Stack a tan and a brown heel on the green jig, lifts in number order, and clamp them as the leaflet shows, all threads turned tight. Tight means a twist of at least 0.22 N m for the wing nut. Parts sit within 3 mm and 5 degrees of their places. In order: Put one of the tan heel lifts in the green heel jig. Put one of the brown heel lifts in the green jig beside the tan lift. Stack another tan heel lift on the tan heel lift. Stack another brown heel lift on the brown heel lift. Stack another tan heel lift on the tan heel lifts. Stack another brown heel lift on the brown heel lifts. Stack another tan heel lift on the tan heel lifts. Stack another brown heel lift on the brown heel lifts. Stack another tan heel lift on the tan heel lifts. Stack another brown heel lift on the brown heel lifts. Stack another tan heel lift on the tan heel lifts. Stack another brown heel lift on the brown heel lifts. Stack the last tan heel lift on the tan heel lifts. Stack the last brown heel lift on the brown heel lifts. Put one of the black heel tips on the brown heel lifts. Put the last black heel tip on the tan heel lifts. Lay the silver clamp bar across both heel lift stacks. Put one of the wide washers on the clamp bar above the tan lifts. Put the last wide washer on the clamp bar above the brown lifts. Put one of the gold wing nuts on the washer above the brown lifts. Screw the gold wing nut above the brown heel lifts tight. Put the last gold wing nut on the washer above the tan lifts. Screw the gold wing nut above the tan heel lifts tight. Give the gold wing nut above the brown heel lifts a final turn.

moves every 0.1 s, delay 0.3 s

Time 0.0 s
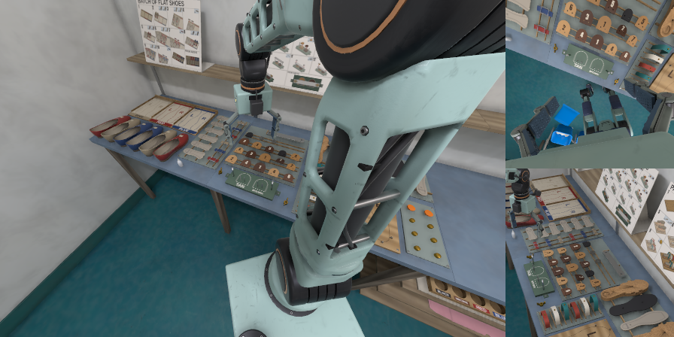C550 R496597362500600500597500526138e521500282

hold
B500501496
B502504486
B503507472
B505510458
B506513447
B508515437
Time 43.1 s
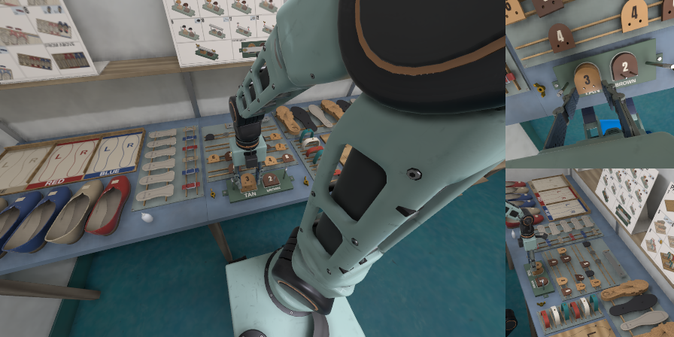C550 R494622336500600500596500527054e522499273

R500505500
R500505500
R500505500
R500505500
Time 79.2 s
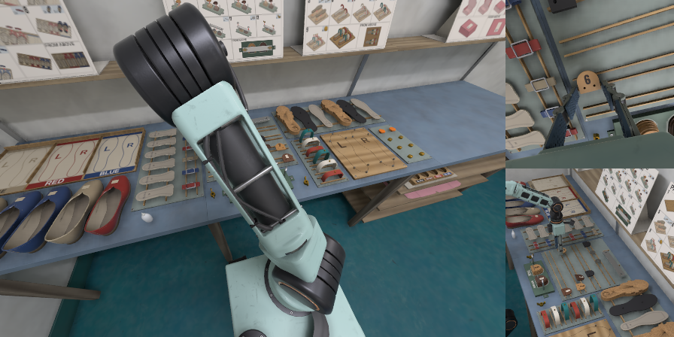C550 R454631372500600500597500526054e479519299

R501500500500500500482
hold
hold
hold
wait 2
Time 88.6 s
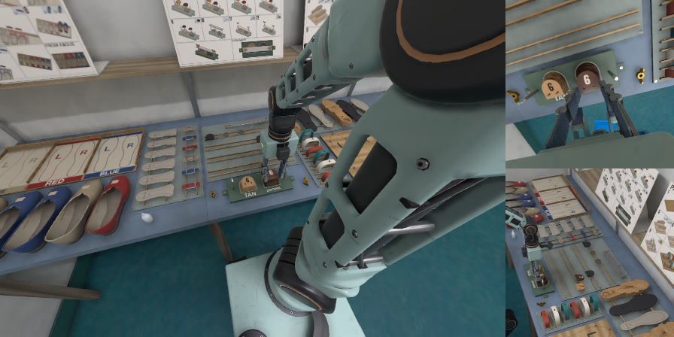C550 R515620342500600500596500526046e527499272

R500505500
R500505500
R500505500
R500505500
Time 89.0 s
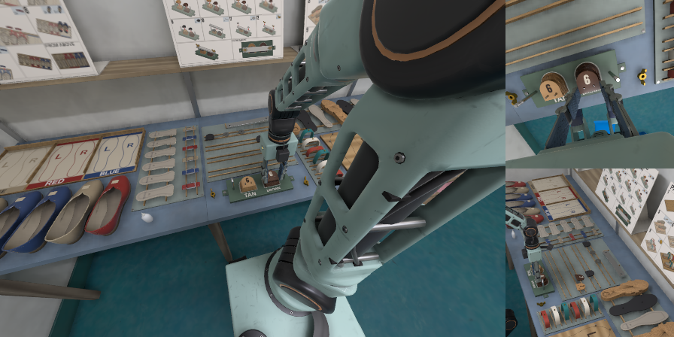C550 R515623343500600500596500526046e525499273

hold
hold
R500501500500500500510
R500500500500500500505
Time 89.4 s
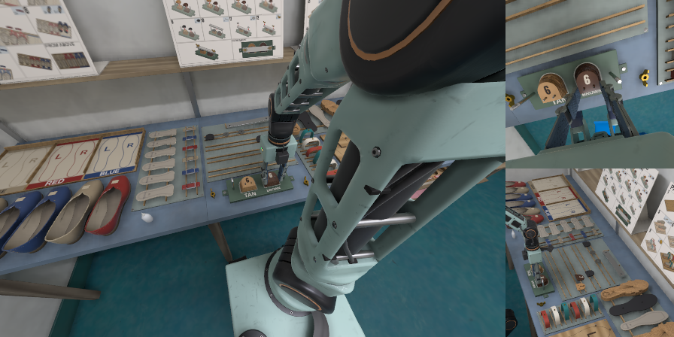C550 R515625343500600500596500526046e522499275

hold
hold
hold
R500493500
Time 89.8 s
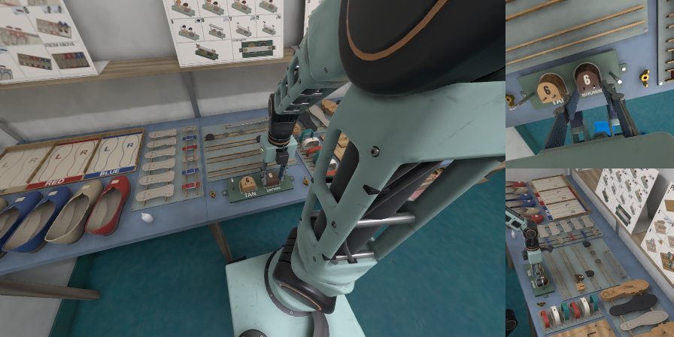C550 R515625343500600500597500526052e522499275

R500482500
R502471504
R504464512
R507473526499502500500
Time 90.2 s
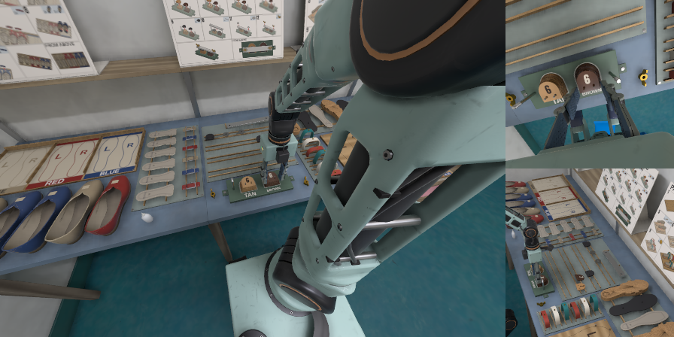C550 R516622343500600500596500526051e524499274

R511492540
R513508549500502500500
R515514549501502500500
R516516551501502499500
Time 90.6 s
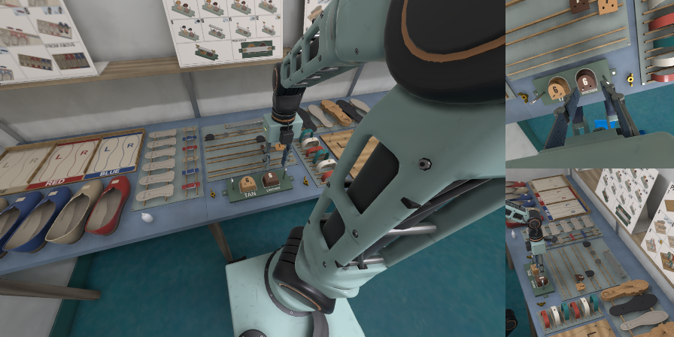C550 R517610351499600500597501525051e527499272

R515516550501502499500
R514518549501503500500e482529553
R514521546
R511525538501501500500
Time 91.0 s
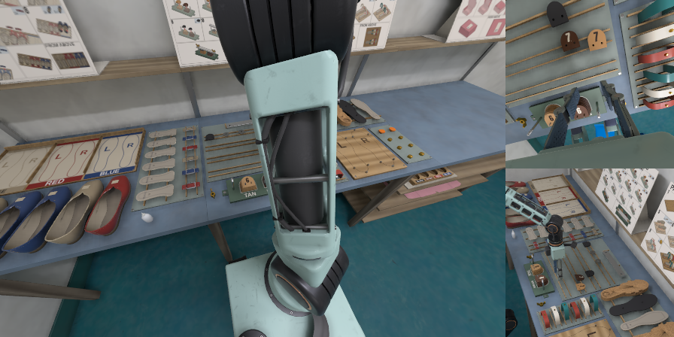C550 R524616373500600499598500522051e504506294

R507526523
R503521511
R501514504
R500508501
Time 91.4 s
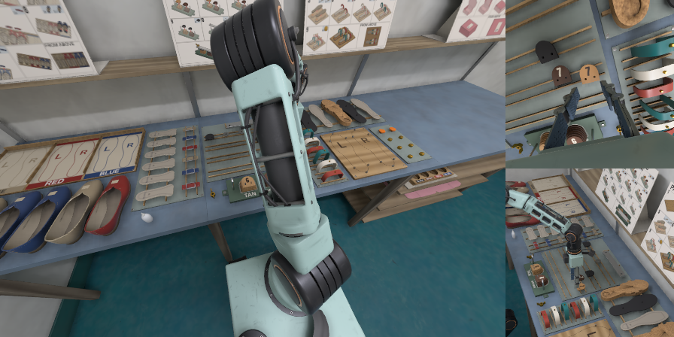C550 R528624389500600498598501519051e499518315

hold
hold
R500500500500500500482
hold
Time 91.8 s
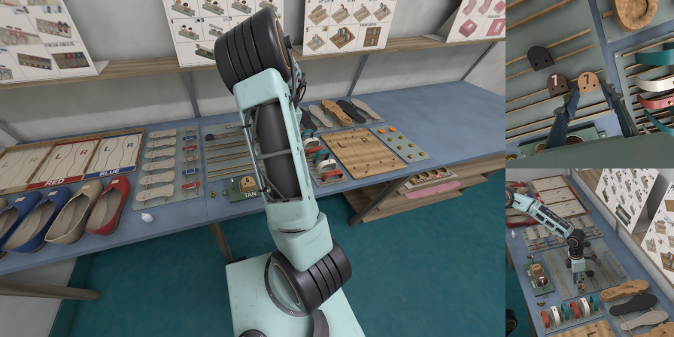C550 R529631392500600499598501519052e499522320

hold
hold
hold
R500493499
